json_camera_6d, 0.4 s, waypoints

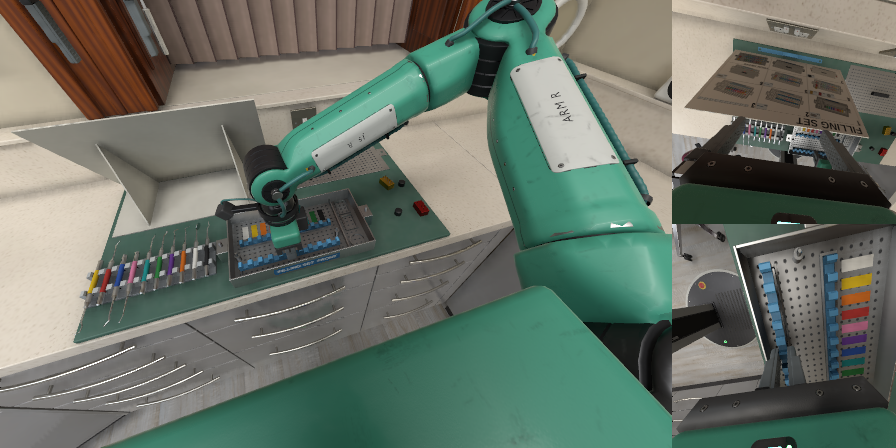R -99 59 527, 1 64 77, -31 -73 61, 11. L -382 -297 410, 0 63 77, 95 -24 20, 110. Base. Camera 502, 0 -63 -77
{"right": {"position": [-0.099, 0.059, 0.527], "rotation": [-0.952, 0.239, -0.190, -0.305, -0.732, 0.610], "gripper": 0.011}, "left": {"position": [-0.382, -0.297, 0.410], "rotation": [-0.307, -0.736, 0.603, 0.952, -0.235, 0.197], "gripper": 0.110}, "base": [0.000, 0.000, 0.000]}

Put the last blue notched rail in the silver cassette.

{"right": {"position": [-0.098, 0.063, 0.534], "rotation": [-0.952, 0.237, -0.195, -0.306, -0.738, 0.602], "gripper": 0.000}, "left": {"position": [-0.382, -0.297, 0.410], "rotation": [-0.307, -0.736, 0.603, 0.952, -0.235, 0.198], "gripper": 0.110}, "base": [0.000, 0.000, 0.000]}
